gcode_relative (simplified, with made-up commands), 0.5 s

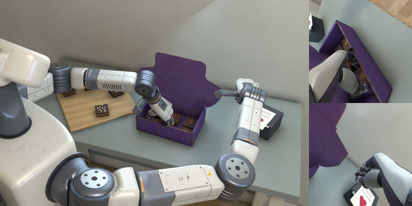R 785 -216 985, 30 17 -94, 80 49 34, 0, tips 15 42 124, 21 53 126, 4 52 125, -13 51 121, -28 53 109. L 602 30 851, 12 40 -91, -33 88 35, 50, tips 15 -14 125, 24 -79 126, 6 -79 126, -10 -40 66, -21 -39 60. Camera -180 -611 1835, 58 48 -66, 64 -77 -1

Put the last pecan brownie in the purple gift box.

T2 G91 G1 X-3.2 Y10.7 Z0.1 A2.5 B0.5 C0.4 S41.2
T2 M100 (thumb) 0.2 -3.7 0.0
T2 M100 (index) 0.0 3.5 0.1
T2 M100 (middle) 0.0 2.3 0.0
T2 M100 (ring) 0.0 0.0 -3.3
T2 M100 (little) -0.4 0.0 -2.3
